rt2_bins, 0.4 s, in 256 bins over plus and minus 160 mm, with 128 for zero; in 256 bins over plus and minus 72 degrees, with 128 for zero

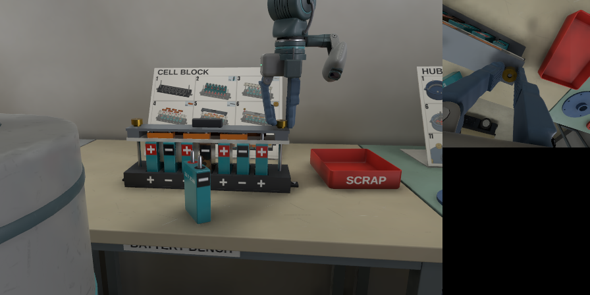R 403 -508 950, 0 0 -100, -9 -100 0, 24. Base. Camera -311 -275 1079, 96 -11 -25, -12 -99 -1

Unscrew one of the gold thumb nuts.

0 136 131 128 128 128 217 255 128 128 128
